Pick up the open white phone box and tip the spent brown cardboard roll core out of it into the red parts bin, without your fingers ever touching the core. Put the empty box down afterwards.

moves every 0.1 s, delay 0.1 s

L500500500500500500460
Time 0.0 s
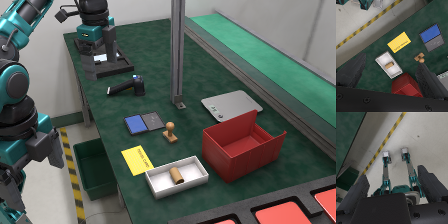C537 R441610341500600500463500407094e412564275 L456601432500600500537500593094e411559490

L500500500500486500460
L500500500500464500460
L500500500500452500460e486475492
L500500500500449500463
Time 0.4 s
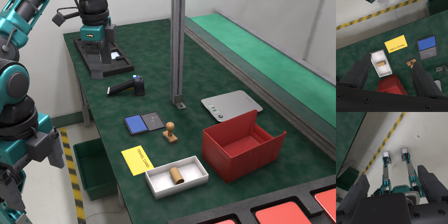C537 R441610341500600500463500407094e412564275 L456601432500600500502500600070e409556489

L500500500500448500500
L500500500500448500500e486473487
L500500500500448500500
L500500499499448500500e486474483
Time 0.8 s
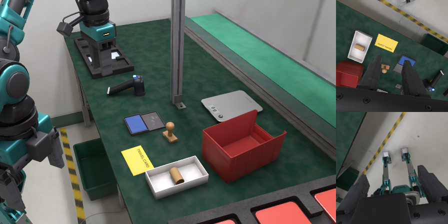C537 R441610342500600500463500407094e412564275 L456601433500600501429499571038e403544484

L504507497497459500500
L512518495494476498500
L518531492491486497500
L522540490489487497500
